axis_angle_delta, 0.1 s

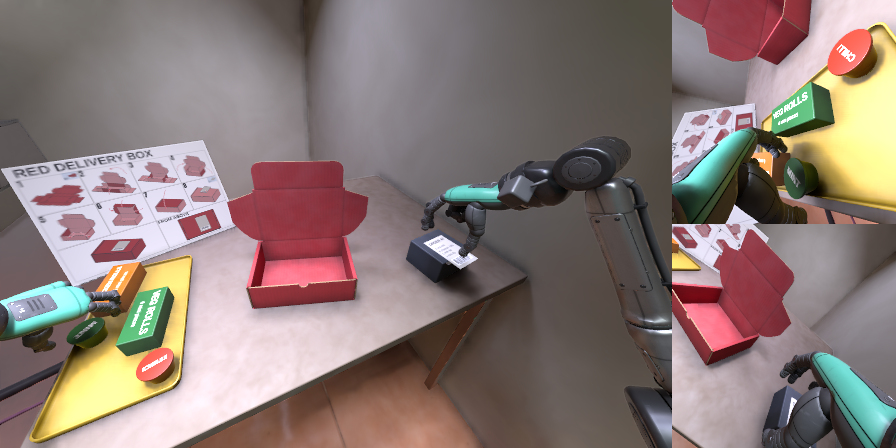R 468 -299 1021, 8 3 -100, 94 34 9, 70, tips 15 4 124, 24 89 125, 6 89 125, -10 41 66, -21 39 60. L 482 408 870, 32 32 -89, -70 71 1, 76, tips 15 -1 125, 23 -92 125, 7 -92 125, -10 -40 66, -21 -39 60. Base. Head -10 26. Camera 160 -16 1287, 81 -16 -57, -18 -98 3

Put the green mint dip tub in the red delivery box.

right position: 0.0 0.0 0.0; gripper: 7.0; thumb: 0.0 0.0 0.0; index: 0.0 0.0 0.0; ring: 0.0 0.0 0.0; little: 0.0 0.0 0.0
left position: 0.0 0.0 -1.6; rotation: -0.74 -0.65 0.15 0.1; thumb: 0.0 0.0 0.0; ring: 0.0 0.0 0.0; little: 0.0 0.0 -0.1
base: 0.0 0.0 0.0
head: 0.2 0.1
